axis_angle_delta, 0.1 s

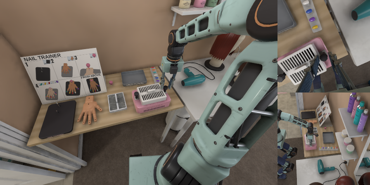R 466 -61 127, -1 0 -100, 1 -100 0, 35. Base. Camera -2 131 600, 66 -3 -75, -5 -100 0

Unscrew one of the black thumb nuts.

rotation: 0.01 0.00 -1.00 4.0
base: 0.0 0.0 0.0
